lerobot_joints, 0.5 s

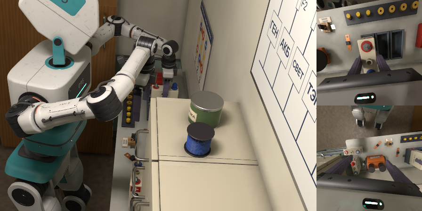R joints 117 6 -85 88 -63 98 -95, 371 41 354, 0 0 -100, 0 100 0, 128. L joints 84 84 -87 104 89 -87 34, 391 465 138, 0 0 -100, -25 97 0, 46. Torso joints 395. Base. Camera 626 -1148 1253, -13 80 -59, 97 22 9
{"right_j1.pos": 117.1, "right_j2.pos": 5.8, "right_j3.pos": -85.2, "right_j4.pos": 87.5, "right_j5.pos": -63.2, "right_j6.pos": 98.0, "right_j7.pos": -95.1, "right_grip.pos": 100, "left_j1.pos": 84.0, "left_j2.pos": 84.0, "left_j3.pos": -87.4, "left_j4.pos": 103.7, "left_j5.pos": 88.7, "left_j6.pos": -86.9, "left_j7.pos": 34.2, "left_grip.pos": 36, "t1.pos": 394.8, "forward.pos": 0.0, "left.pos": 0.0, "turn_left.pos": 0.0}

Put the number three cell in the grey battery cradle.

{"right_j1.pos": 117.1, "right_j2.pos": 6.0, "right_j3.pos": -85.1, "right_j4.pos": 87.8, "right_j5.pos": -63.2, "right_j6.pos": 97.9, "right_j7.pos": -95.0, "right_grip.pos": 100, "left_j1.pos": 80.9, "left_j2.pos": 83.7, "left_j3.pos": -88.7, "left_j4.pos": 103.3, "left_j5.pos": 87.3, "left_j6.pos": -82.8, "left_j7.pos": 34.3, "left_grip.pos": 28, "t1.pos": 395.2, "forward.pos": 0.0, "left.pos": 0.0, "turn_left.pos": 0.0}
